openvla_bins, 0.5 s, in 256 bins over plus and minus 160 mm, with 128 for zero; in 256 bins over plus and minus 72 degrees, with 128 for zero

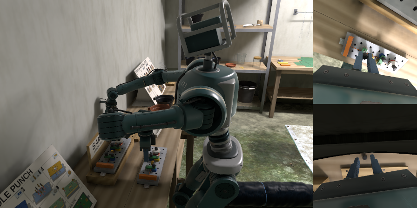R -299 125 1578, -17 90 40, 2 -41 91, 32. L -47 248 1157, 2 92 40, -1 -40 92, 15. Base. Camera 781, -2 -92 -40

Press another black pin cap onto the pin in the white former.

128 128 128 128 128 128 74 130 140 133 128 129 128 0 128 128 128
